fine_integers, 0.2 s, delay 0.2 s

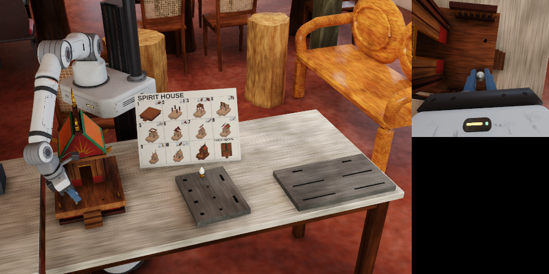R 533 450 96, -36 15 -92, 40 92 -1, 18. Base. Camera 1240 1605 1105, -66 -54 -52, -62 79 -2
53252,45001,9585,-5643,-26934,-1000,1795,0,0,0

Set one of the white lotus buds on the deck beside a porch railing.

53222,45023,7869,-5652,-26947,-1023,2,-33,0,1
